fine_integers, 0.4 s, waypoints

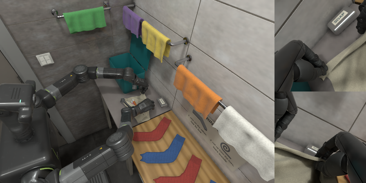R 692 104 887, 59 25 -77, 80 -2 60, 0, tips 15 41 124, 21 55 125, 5 52 125, -13 48 122, -28 50 110. L 706 232 886, 1 5 -100, -98 21 0, 0, tips 15 -43 125, 23 -48 125, 5 -52 127, -13 -47 122, -27 -49 109. Base. Camera 310 -476 1755, 30 61 -73, 90 -44 0
69229,10394,88695,18577,19916,8951,0,1537,4052,12434,2074,5500,12537,452,5229,12476,-1280,4820,12173,-2809,5004,10967,70597,23190,88552,-19532,24126,557,0,1469,-4318,12528,2259,-4772,12485,490,-5176,12733,-1292,-4706,12178,-2726,-4862,10920,0,0,0

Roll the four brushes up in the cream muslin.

68961,8835,88938,18581,19847,8948,0,1463,4258,12349,2054,5283,12464,461,5131,12430,-1280,4872,12172,-2799,5000,10967,70612,23228,88501,-19541,24105,512,0,1754,-6685,11576,1960,-3608,11990,481,-4147,12222,-1291,-4732,12175,-2712,-4943,10919,13,-28,2
